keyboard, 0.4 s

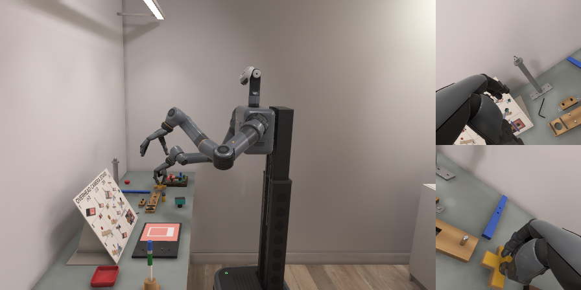R -344 656 1943, 1 100 -1, -99 1 14, 7, tips 17 35 123, 25 59 124, 6 59 125, -13 42 57. L -307 382 1591, 0 100 0, 99 0 13, 96, tips 17 13 122, 29 -106 123, 6 -107 125, -18 -107 121. Base. Camera 716, 1 20 98, 100 -3 0

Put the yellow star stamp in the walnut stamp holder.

R> d23 r44 w56 e1 x7 thumb -1 -1 0 ring 0 1 -1
